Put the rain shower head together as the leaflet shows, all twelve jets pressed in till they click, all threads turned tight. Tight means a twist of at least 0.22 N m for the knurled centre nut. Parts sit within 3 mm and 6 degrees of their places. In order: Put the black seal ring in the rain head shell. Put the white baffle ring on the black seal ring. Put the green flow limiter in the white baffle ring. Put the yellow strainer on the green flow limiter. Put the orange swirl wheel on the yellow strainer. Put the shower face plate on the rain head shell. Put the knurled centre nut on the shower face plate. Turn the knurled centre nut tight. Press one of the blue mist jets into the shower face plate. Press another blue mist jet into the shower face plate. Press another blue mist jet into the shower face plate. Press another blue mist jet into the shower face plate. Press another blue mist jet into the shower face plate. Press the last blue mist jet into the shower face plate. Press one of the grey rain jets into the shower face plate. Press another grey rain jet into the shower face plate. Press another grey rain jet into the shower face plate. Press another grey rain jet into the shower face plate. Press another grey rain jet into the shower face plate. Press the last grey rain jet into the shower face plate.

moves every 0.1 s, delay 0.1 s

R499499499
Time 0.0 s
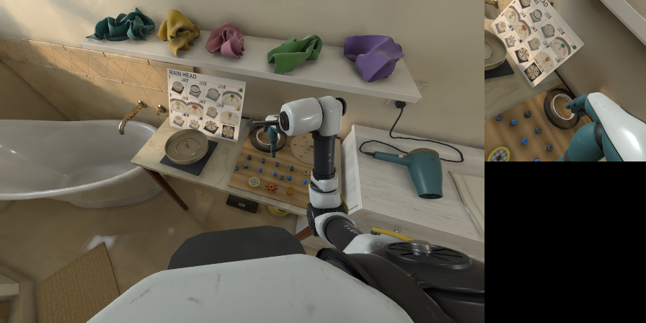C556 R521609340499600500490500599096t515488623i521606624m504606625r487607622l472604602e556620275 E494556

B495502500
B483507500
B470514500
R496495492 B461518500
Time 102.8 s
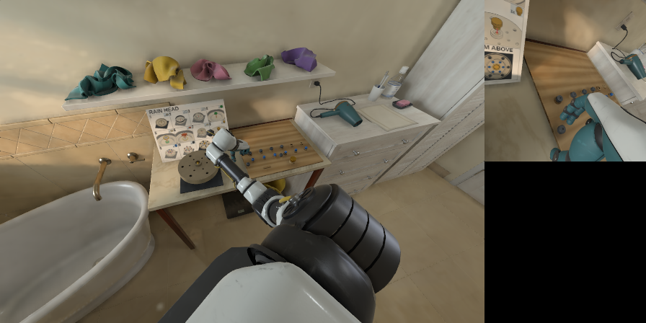C548 R498654391500600500560500580046t515516624i523578626m506578625r490540566l479539560e525623304 E453548

R557505507500502500500
R557505507500502500500
R557505507500503500500
R557506507
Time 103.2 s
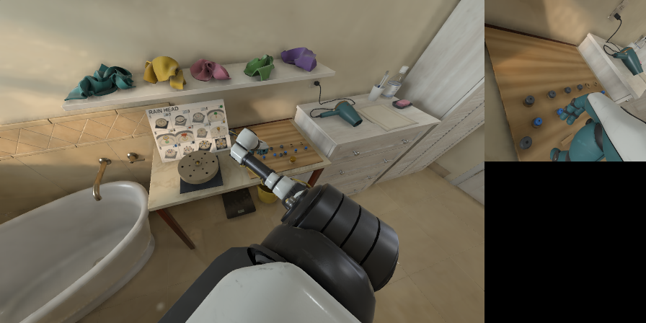C548 R521657394500600500563500578046t515516624i523578626m506578625r490540566l479539560e549616306 E453548

R556505508501502500500
R557505508500502500500
R557505508500503500500
R556505508500503500500
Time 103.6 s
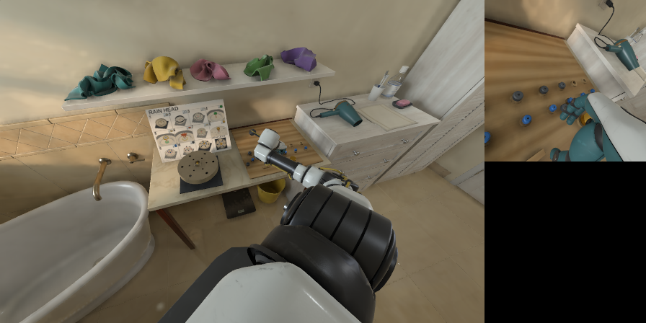C548 R544660398500600500565500576046t515516624i523578626m506578625r490540566l479539560e569601308 E453548

R553505507
R548504506500502500500
R539503505
R532502504
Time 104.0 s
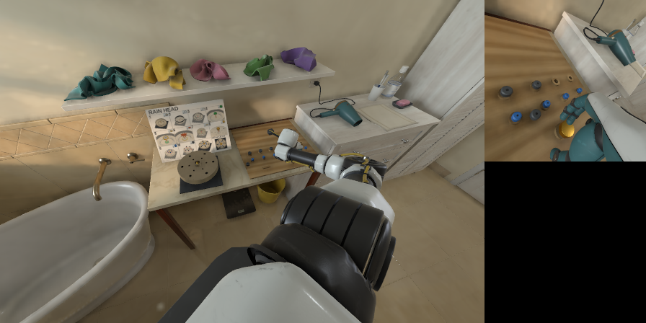C548 R564663401499600500567501574046t515516624i523578626m506578625r490540566l479539560e578588310 E453548

R521500502501501499500
R510498500
hold
R499498499500500500500
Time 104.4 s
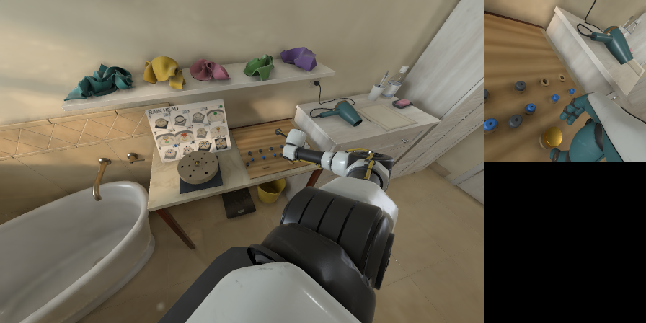C548 R570664402500600500568500574046t515516624i523578626m506578625r490540566l479539560e579585310 E453548

hold
hold
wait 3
R498498498
hold
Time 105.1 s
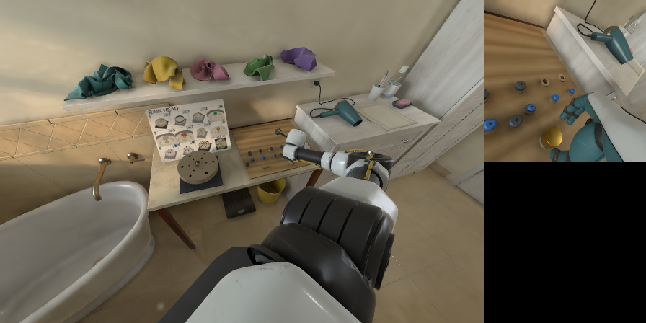C548 R570664402500600500568500574046t515516624i523578626m506578625r490540566l479539560e579586310 E453548

hold
hold
R499505499t500505500i500495500m500495500
R499513499
